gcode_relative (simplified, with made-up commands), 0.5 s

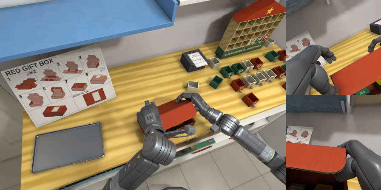R 521 -122 123, 55 63 -54, 76 -11 64, 4, tips 12 39 122, 22 60 123, 6 57 126, -10 43 56, -22 42 51. L 470 29 194, 30 -26 -92, -95 3 -32, 64, tips -3 -3 122, 24 -82 125, 7 -82 125, -10 -40 66, -22 -39 59. Base. Camera 207 198 795, 51 -23 -83, -38 -92 2

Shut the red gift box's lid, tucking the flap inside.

T1 G91 G1 X0.3 Y-1.4 Z-0.4 A0.0 B0.0 C0.0 S0.0
T1 M100 (thumb) 0.8 3.0 -0.6
T1 M100 (middle) 0.0 1.2 1.0
T2 G91 G1 X-8.0 Y-70.7 Z0.0 A6.1 B2.4 C5.0 S55.0
T2 M100 (thumb) 7.3 -8.4 -0.6
M100 (base) -0.1 0.1 0.0
